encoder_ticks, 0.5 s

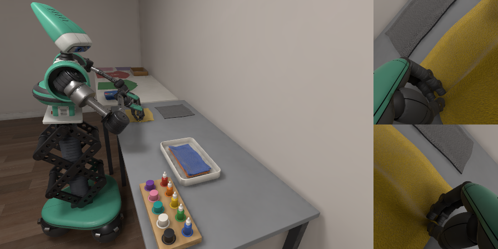R joints 51 30 -75 121 14 -90 72, 411 2 837, 3 -1 -100, 99 10 3, 0, tips 16 44 122, 23 59 125, 5 58 124, -10 43 56, -22 42 51. L joints 74 76 -94 126 40 -44 51, 438 214 837, 2 -1 -100, -95 32 -2, 0, tips 17 -44 122, 24 -58 125, 5 -54 124, -10 -43 56, -22 -41 51. Torso joints 255. Base. Camera 128 -1350 1446, 40 81 -43, 90 -42 5
2626,2385,1196,3422,2205,1019,2873,0,16,44,122,23,59,125,5,58,124,-10,43,56,-22,42,51,2891,2914,982,3486,2504,1546,2630,0,17,-44,122,24,-58,125,5,-54,124,-10,-43,56,-22,-41,51,255,0,0,2048

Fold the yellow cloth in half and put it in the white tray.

2645,2382,1232,3443,2251,979,2856,0,18,64,113,21,44,119,5,47,119,-10,43,55,-21,41,51,2918,2927,1005,3507,2561,1514,2598,0,18,-64,112,21,-44,120,5,-45,119,-10,-42,56,-21,-41,51,255,0,0,2048
